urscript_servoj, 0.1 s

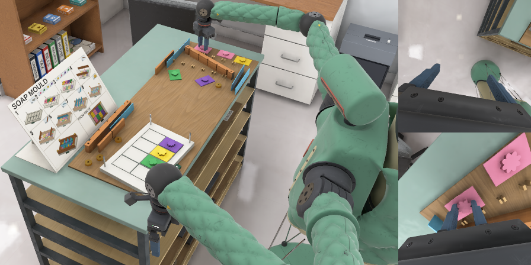R joints 98 74 -100 80 -88 88 -54, 761 -740 34, 0 0 -100, -86 51 0, 31. L joints 24 116 -8 128 119 -88 30, 467 507 264, 0 0 -100, 0 -100 0, 110. Torso joints 515. Base. Camera 202 1159 1289, 20 -70 -68, -95 -32 5
servoj([1.7095, 1.2892, -1.7474, 1.3939, -1.5279, 1.5309, -0.9406]) # right
rq_move(184) # right
servoj([0.4106, 2.0179, -0.1441, 2.2319, 2.0736, -1.5421, 0.5296]) # left
rq_move(0) # left
set_torso([0.515])
set_base([0.000, 0.000, 0.0000])

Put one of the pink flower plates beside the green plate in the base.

servoj([1.7675, 1.2858, -1.7619, 1.3967, -1.5190, 1.5748, -0.9354]) # right
rq_move(207) # right
servoj([0.4109, 2.0195, -0.1403, 2.2295, 2.0774, -1.5453, 0.5283]) # left
set_torso([0.512])
set_base([0.000, 0.000, 0.0004])
